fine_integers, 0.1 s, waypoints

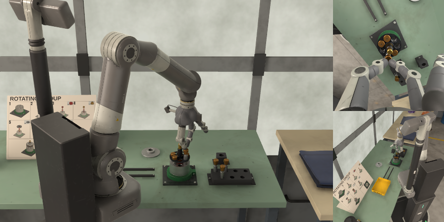R 483 20 178, 0 0 -100, 96 28 0, 0, tips 0 -13 176, 30 124 158, 0 9 178, -30 125 157. Camera -634 -1078 1088, 61 66 -44, 74 -67 1
48330,1986,17836,18818,25147,64,0,0,-1338,17618,3034,12351,15814,0,949,17825,-3034,12474,15667

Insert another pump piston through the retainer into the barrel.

48330,1986,16836,18782,25088,205,0,0,-942,17488,3034,12488,15713,0,558,17678,-3034,12369,15773
